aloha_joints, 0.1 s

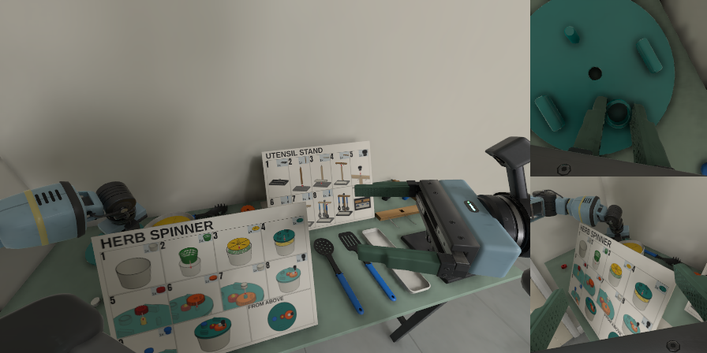R joints 74 26 -22 121 -82 75 -22, 426 -34 347, -2 96 -28, 100 3 5, 110. L joints 56 84 -47 99 -120 77 103, 409 611 26, 4 36 -93, 99 -12 0, 25. Torso joints 402. Base. Head 21 34. Camera 198 32 545, 77 30 -56, 36 -93 0
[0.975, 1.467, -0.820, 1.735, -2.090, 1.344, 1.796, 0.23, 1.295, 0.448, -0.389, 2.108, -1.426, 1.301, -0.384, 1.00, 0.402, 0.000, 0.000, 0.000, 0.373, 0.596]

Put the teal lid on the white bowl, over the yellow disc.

[1.017, 1.493, -0.778, 1.775, -2.049, 1.433, 1.804, 0.00, 1.294, 0.449, -0.388, 2.109, -1.425, 1.301, -0.385, 1.00, 0.402, 0.000, 0.000, 0.000, 0.373, 0.596]
